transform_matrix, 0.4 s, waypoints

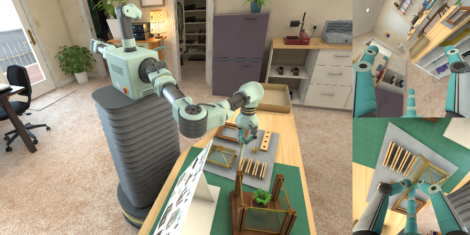R 216 -587 166, 0 0 -100, -38 93 0, 0, tips 0 -9 146, 5 5 146, -6 5 146. L 420 326 334, 57 -81 -13, -79 -50 -36, 142, tips 0 82 147, 71 -41 147, -71 -41 147. Base. Camera -418 -973 740, 49 69 -52, 79 -61 -7
right matrix: -0.927 -0.375 0.002 0.216 -0.375 0.927 0.001 -0.587 -0.002 0.000 -1.000 0.166; gripper: 0.000; thumb: 0.000 -0.009 0.146; index: 0.005 0.005 0.146; middle: -0.006 0.005 0.146
left matrix: -0.224 -0.789 0.572 0.420 -0.307 -0.500 -0.810 0.326 0.925 -0.357 -0.131 0.334; gripper: 0.142; thumb: 0.000 0.082 0.147; index: 0.071 -0.041 0.147; middle: -0.071 -0.041 0.147
base: 0.000 0.000 0.000

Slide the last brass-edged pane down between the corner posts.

right matrix: -0.998 0.060 0.017 0.184 0.059 0.998 -0.019 -0.627 -0.018 -0.018 -1.000 0.255; thumb: 0.000 0.004 0.139; index: -0.009 -0.005 0.135; middle: 0.008 -0.005 0.136
left matrix: -0.225 -0.789 0.572 0.420 -0.307 -0.500 -0.810 0.326 0.925 -0.357 -0.130 0.334
